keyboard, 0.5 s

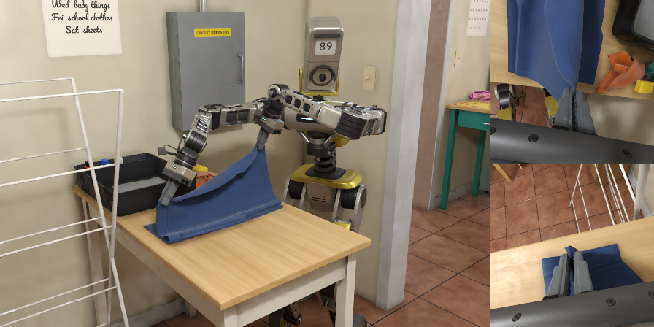R -260 516 1364, -47 81 -36, -60 0 80, 7. L 48 414 1651, -32 94 15, -58 -32 75, 3. Base. Camera 631, 0 28 96, 100 1 0

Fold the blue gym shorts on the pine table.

R> a10 f19 w11 x2 L> a23 f36 w35 i4 e1 j1 x3
